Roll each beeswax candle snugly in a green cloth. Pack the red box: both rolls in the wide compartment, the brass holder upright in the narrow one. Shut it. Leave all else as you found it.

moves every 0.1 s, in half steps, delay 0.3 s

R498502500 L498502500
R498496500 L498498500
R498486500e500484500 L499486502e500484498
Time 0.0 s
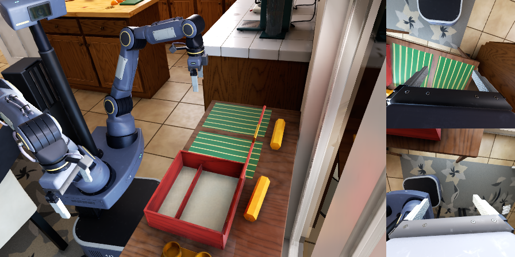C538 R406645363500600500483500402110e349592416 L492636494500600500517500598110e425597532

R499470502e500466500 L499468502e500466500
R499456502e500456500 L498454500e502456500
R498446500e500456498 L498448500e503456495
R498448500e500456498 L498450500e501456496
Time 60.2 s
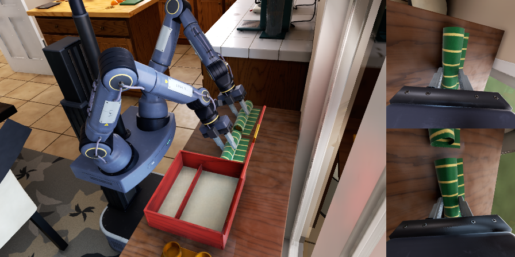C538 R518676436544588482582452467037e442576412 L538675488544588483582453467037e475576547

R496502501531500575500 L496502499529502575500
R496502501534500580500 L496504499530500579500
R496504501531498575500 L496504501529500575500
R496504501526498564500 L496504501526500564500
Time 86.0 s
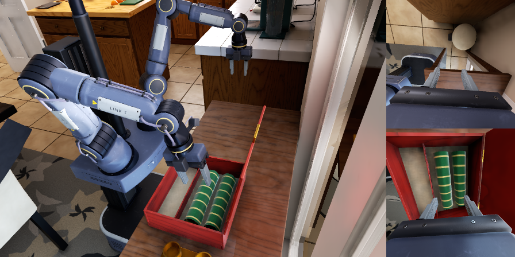C538 R488651374520598492591478465071e403570394 L539651537500600500593500463053e465574554

R480542410503502514500
R481550416503500512500
R483548424505500511500
R485538440502500508500
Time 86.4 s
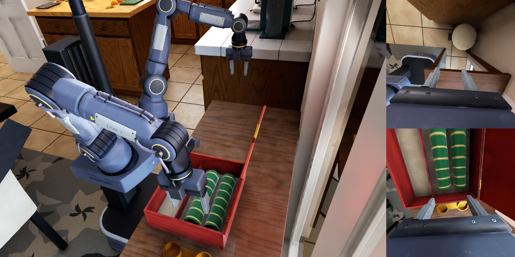C538 R483654351508600497593491464079e412575385 L539651537500600500593500463053e464574554

R488528460501500506500
R493514481
hold
hold
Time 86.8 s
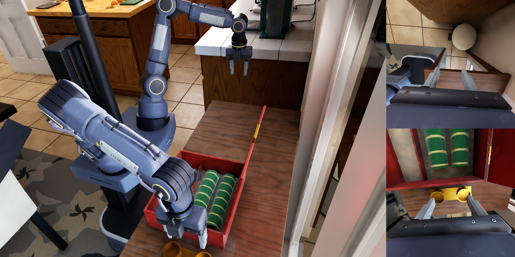C538 R480663336501600500593499464079e419581378 L539651537500600500593500463053e464574554

R498502500
R498504500
R498522500
R496542501500502500500
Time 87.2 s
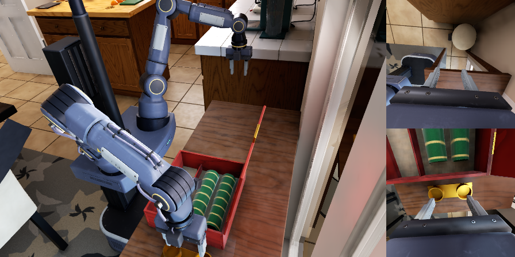C538 R480664334500600500593500464079e419582378 L539651537500600500593500463053e464574554

R496554501
R496556501
R498546500
R498534500
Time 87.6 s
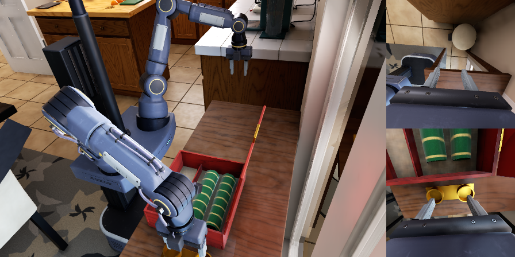C538 R479671334500600500593500463079e420584376 L539651537500600500593500463053e464574554

R498518500
hold
hold
R498500500498500500468
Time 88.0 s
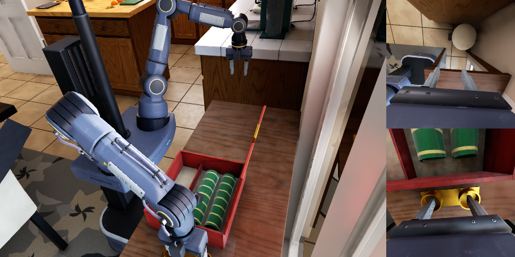C538 R479679334500600500593500463079e422586374 L539651537500600500593500463053e464574554

hold
hold
hold
hold
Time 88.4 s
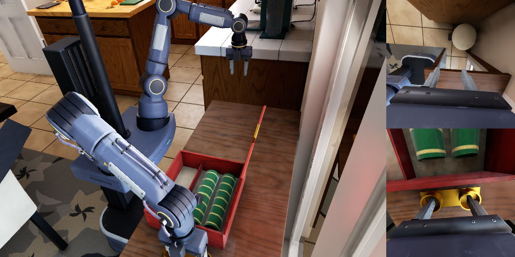C538 R479679334500600499593500463079e422585375 L539651537500600500593500463053e464574554

hold
hold
hold
R500502502500500500493
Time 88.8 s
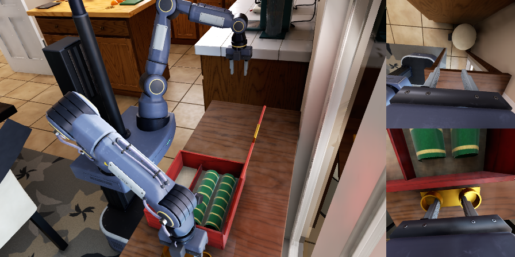C538 R479679334500600499593500463052e422585375 L539651537500600500593500463053e464574554

R500502502500500500504
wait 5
R498476500
R498450500
R498424500
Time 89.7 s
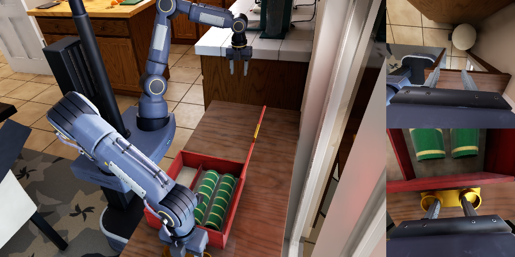C538 R479679335500600499593500463051e422585375 L539651537500600500593500463053e464574554

R499412502500502498500
R497410511500508498500
R496422524502518500500
R492448541500534500500
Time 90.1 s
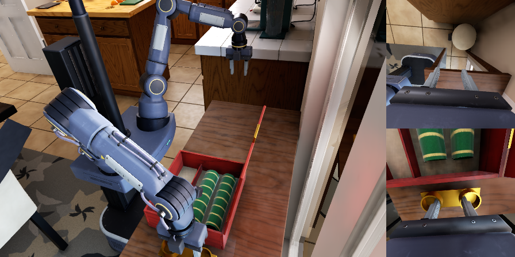C538 R479667334499600499593500463051e419582378 L539651537500600500593500463053e464574554

R489478556500546500500
R486492567500554500500
R485494572502558500500
R487494573502560500500
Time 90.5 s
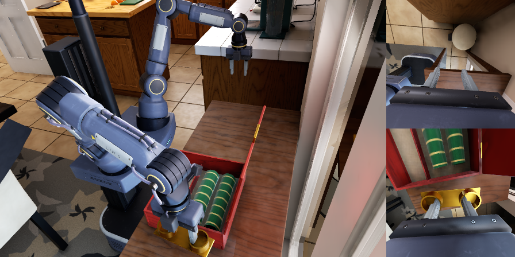C538 R478654339500600500587500451051e415578382 L539651537500600500593500463053e464574554

R486494576500562500500
R486494576500562500500
R485494574502562500500
R487494571502560500500
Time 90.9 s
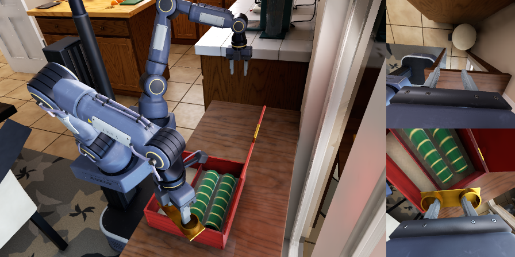C538 R476652356500600500555500416051e408572391 L539651537500600500593500463053e464574554

R485494574502560500500
R485494574500560500500
R486496569500558502500
R488496561502552500500
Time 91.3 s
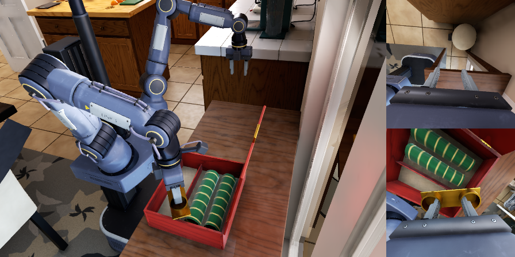C538 R473651372501600500513500401051e401569396 L539651537500600500593500463053e465574554

R490498552502544500500
R494512532502528500500
R496526517500514500500
R497522505
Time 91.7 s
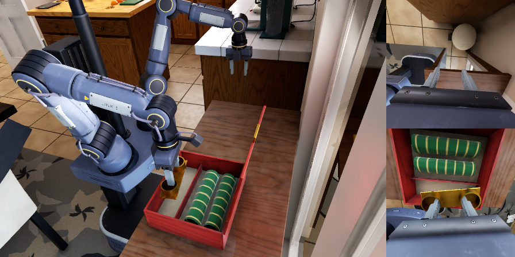C538 R471650384500600500477500403051e398568398 L539651537500600500593500463053e465574554

hold
R498500500
hold
R498504500
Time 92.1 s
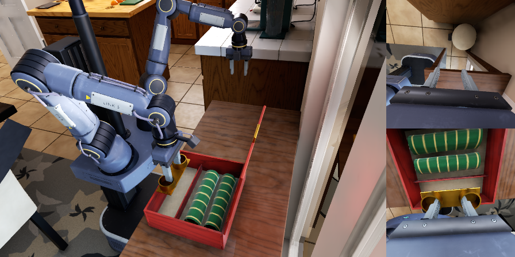C538 R470654389500600500464500407051e397568399 L539651537500600500593500463053e465574554

R498524500
R500546500
R500562498
R498570499
R498570500
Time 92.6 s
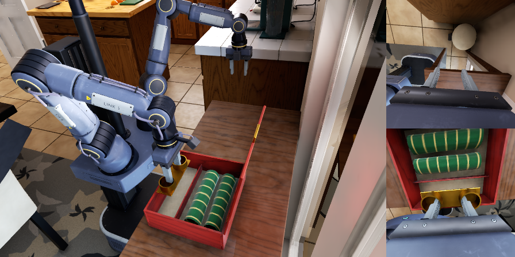C538 R470657389500600500464500407051e399568398 L539651537500600500593500463053e465574554

R499562502500500500500
R498544500
R498532499500500500525
R498516500
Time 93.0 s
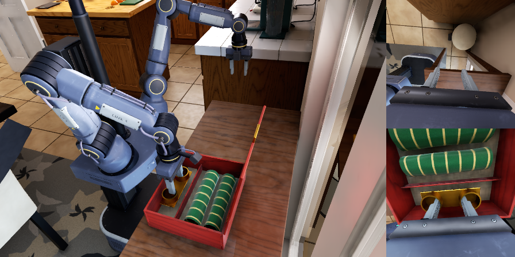C538 R470671389500600500464500407051e407569396 L539651537500600500593500463053e465574554

hold
hold
R498502500
hold
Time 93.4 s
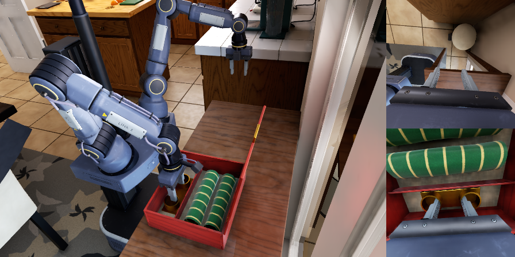C538 R470677389500600500464500407059e410570395 L539651537500600500593500463053e464574554

hold
hold
R498480500
R498456500
R500430500
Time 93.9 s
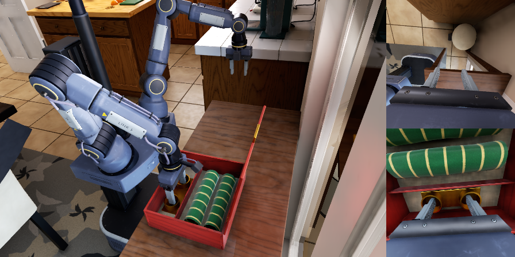C538 R470677389500600500464500407076e410570395 L539651537500600500593500463053e465574554

R500416498500500500478
R503404497498496500500
R509404496496490499500
R524418488491478496500
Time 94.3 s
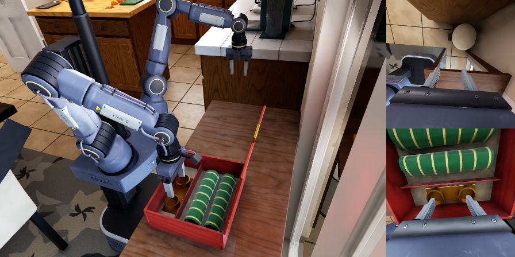C538 R470663389500600500464500407076e402568397 L539651537500600500593500463053e465574554

R538432480484464494500
R551436475479454491500
R557436473477450489500
R559434473477448489500
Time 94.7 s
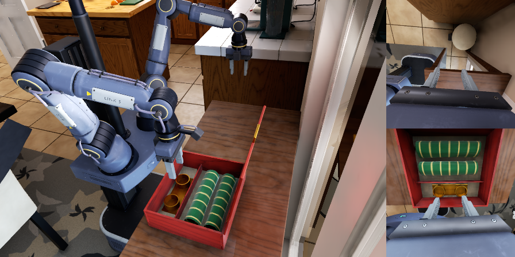C538 R474647387503600495475496403054e398568399 L539651537500600500593500463053e465574554

R559434473477448489500
R560432475477448489500
R560432475476448487500
R562432474476446487500
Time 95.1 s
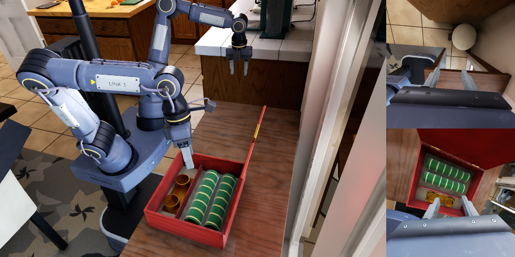C538 R488631381516597481515478404054e401568399 L539651537500600500593500463053e465574554

R560434477477448489500
R560434477477448489500
R558432477476448487500
R556434478477450489500
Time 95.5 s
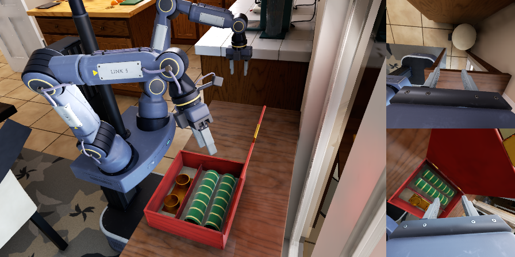C538 R501616375532591474547461421054e405568398 L539651537500600500593500463053e465574554

R555434480477452489500
R548446484481458490500
R540454486484464492500
R528468489488474495500
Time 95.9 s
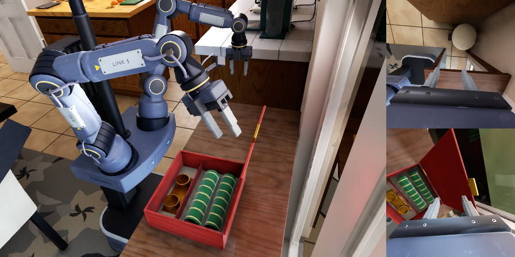C538 R514602371548584474568446450054e410569397 L539651537500600500593500463053e464574554

R517478496493484496500
R507490496495492497500
hold
hold
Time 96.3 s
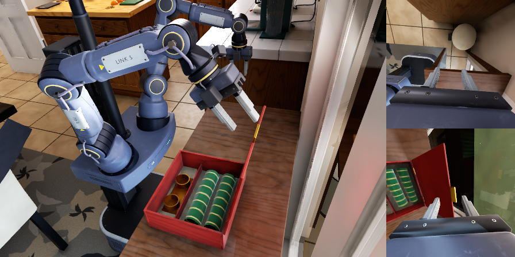C538 R521594369556580478574439470054e414571395 L539651537500600500593500463053e464574554

hold
hold
hold
R496502501
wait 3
R509518496
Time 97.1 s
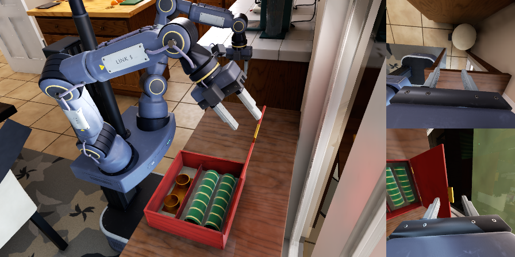C538 R521594368557579478574439471054e414571395 L539651537500600500593500463053e464574554

R520536491
R524548488
R516546492500498498500
R494536501
R468524512500500500500
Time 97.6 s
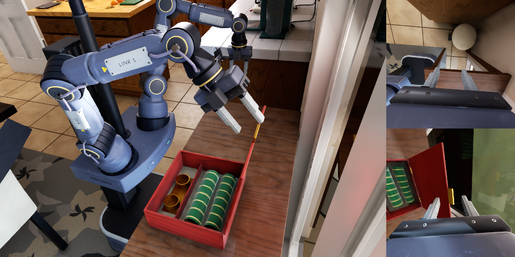C538 R524597368557579478574439471054e415571394 L539651537500600500593500463053e464574554

R445512520
R434506525500500502500
R424508527
R417510531503500503500
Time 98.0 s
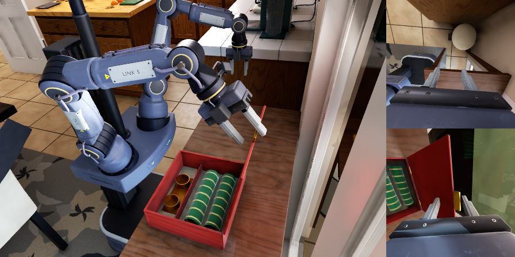C538 R522604368558578478573438472054e410570395 L539651537500600500593500463053e464574554

R410514535
R406520536
R404530536500500502500
R407538533501500504500
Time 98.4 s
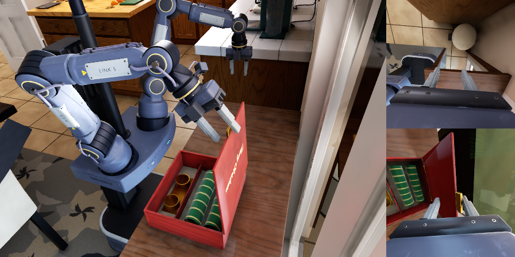C538 R506606374557580478574439471054e393568399 L539651537500600500593500463053e465574554

R413548532
R415556532501500504500
R423568530501500504500e435516539
R432580525503500503500
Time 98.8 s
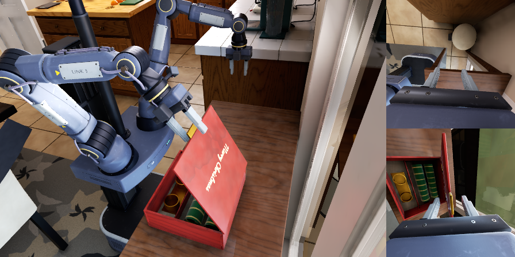C538 R487612382556580479575440471054e375569407 L539651537500600500593500463053e465574554

R450586521503500503500
R463586516501500504500
R473580509501500504500
R479572507
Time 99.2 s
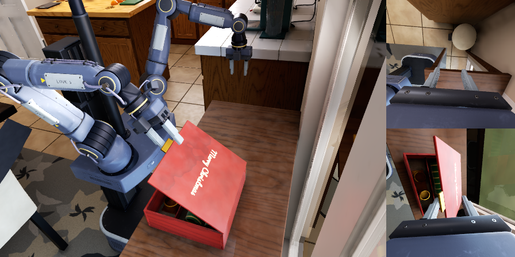C538 R471627387554582479576442470054e363573414 L539651537500600500593500463053e465574554

R483564506500500502500
R484558504
R488550503
R492540502
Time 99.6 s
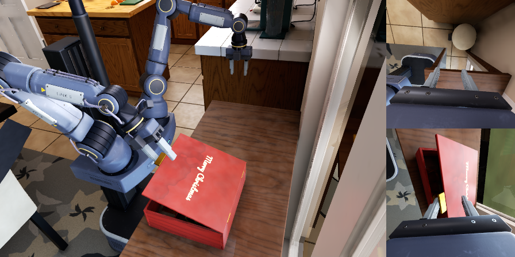C538 R466643390552583480577444470054e362572415 L539651537500600500593500463053e465574554

R494534501500500502500
R495528503
R497524503
R498518500
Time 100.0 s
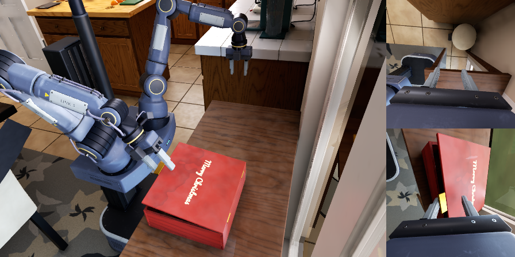C538 R464653390552583480577444470054e365571415 L539651537500600500593500463053e465574554

R498516500
R498516500
R498512500
R500508498
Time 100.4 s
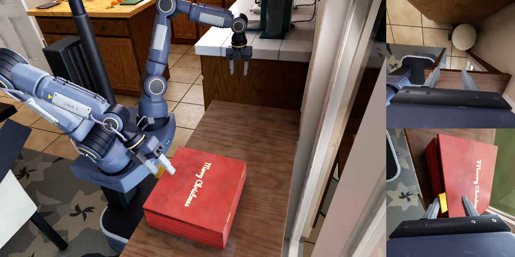C538 R464657391551584480578445470054e367570414 L539651537500600500593500463053e465574554

R500506498
R500506500
R500506500
R498508500
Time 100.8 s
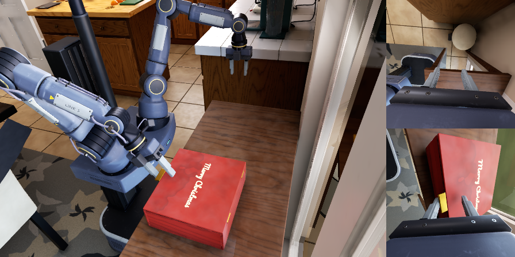C538 R464659391551584480578445470054e368570414 L539651537500600500593500463053e465574554

R498508500
R498508500
R500508500
R500508500
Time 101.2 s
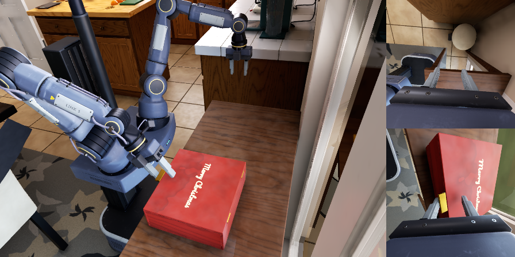C538 R464660391551583480578445470054e369570414 L539651537500600500593500463053e465574554

hold
hold
hold
hold
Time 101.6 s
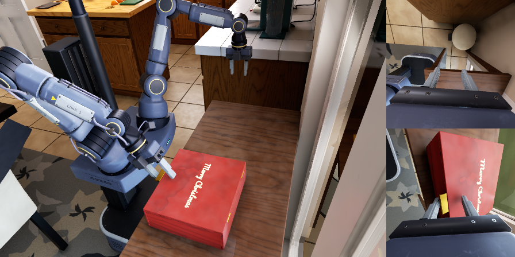C538 R464661391551584480578445470054e370569413 L539651537500600500593500463053e465574554

hold
hold
R500504500
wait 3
R481502507
R462500514
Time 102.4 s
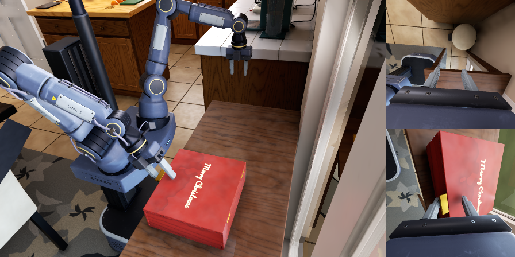C538 R464662390551584480578445470054e370569413 L539651537500600500593500463053e465574554

R451490518
R448476521500500502536
R449452519504500507500
R451430518505498513500
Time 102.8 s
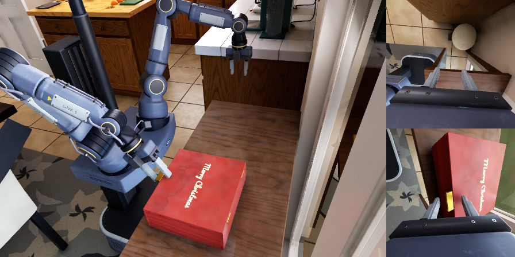C538 R458660393551583480578445470054e362572418 L539651537500600500593500463053e465574554

R460416514509498520500e459528508
R472412511511500526500
R483428506510500524500
R489450505507500519500
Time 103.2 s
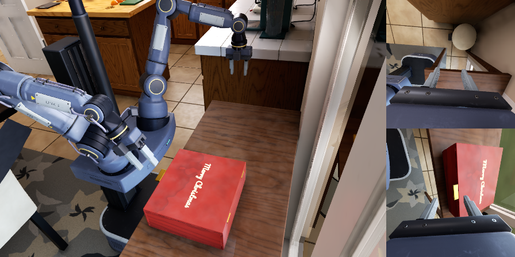C538 R448647397544588483582453468078e347582422 L539650537500600500593500463053e465574554

R492472502
hold
hold
hold
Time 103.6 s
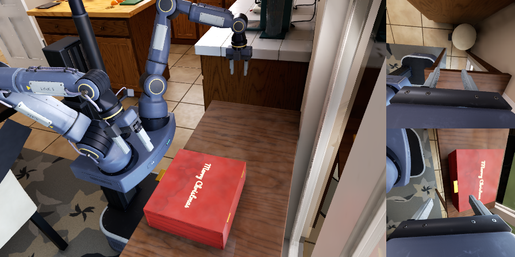C538 R445635398532594488588466466090e349580420 L539651537500600500593500463053e465574554

hold
hold
hold
hold
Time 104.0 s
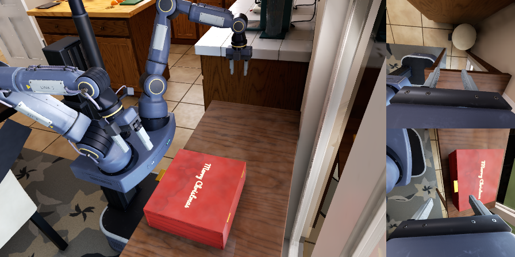C538 R445635398532594488588466466090e349580420 L539651537500600500593500463053e465574554

hold
hold
hold
hold
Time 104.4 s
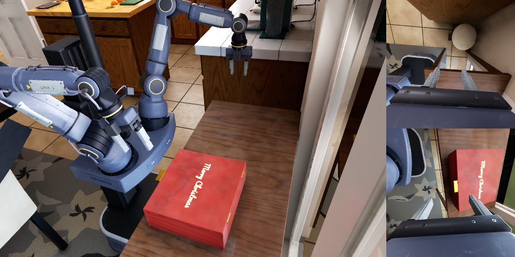C538 R445635398532594488588466466090e349580420 L539651537500600500593500463053e465574554

hold
hold
hold
hold
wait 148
done
